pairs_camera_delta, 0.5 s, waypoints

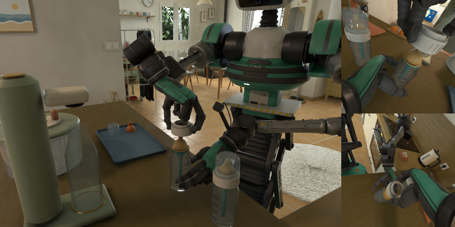R 31 33 633, 1 95 33, 96 8 -26, 51, tips 15 13 125, 24 79 125, 6 79 125, -10 42 56, -22 41 51. L 40 166 677, -76 52 40, 23 -36 91, 79, tips 15 1 124, 24 -93 126, 6 -94 125, -10 -40 66, -21 -39 59. Base. Camera 429, -1 -95 -32

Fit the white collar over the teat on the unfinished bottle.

R: position x=+0 y=+24 z=+6 rotation rx=-0.4 ry=-13.0 rz=-4.6 grip=-15 thumb thumb_x=+2 thumb_y=+26 thumb_z=-5 index index_x=-1 index_y=-14 index_z=-2 middle middle_x=+0 middle_y=-13 middle_z=-3 ring ring_x=+0 ring_y=+0 ring_z=+0 little little_x=+1 little_y=+0 little_z=+1 | L: position x=+0 y=-1 z=+0 rotation rx=+0.0 ry=+0.1 rz=-0.3 grip=-1 thumb thumb_x=+0 thumb_y=+0 thumb_z=+0 index index_x=+0 index_y=+0 index_z=+0 middle middle_x=+0 middle_y=+0 middle_z=+0 ring ring_x=+0 ring_y=+0 ring_z=+0 little little_x=+0 little_y=+0 little_z=+0 | base forward=+0 left=+0 turn_left=+0.0
